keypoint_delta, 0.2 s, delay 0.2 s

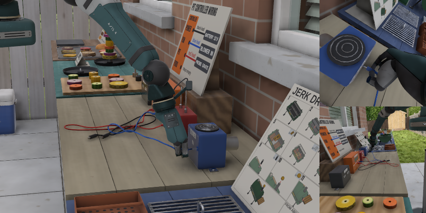R 66 482 1267, 16 88 44, 22 40 -89, 0, tips 17 35 106, 19 55 108, 6 45 63. Base. Camera 514, 0 26 96, 100 -1 0

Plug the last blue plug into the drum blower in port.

R503495499500501496498497504t506519488i503482487m500500500 B500500500
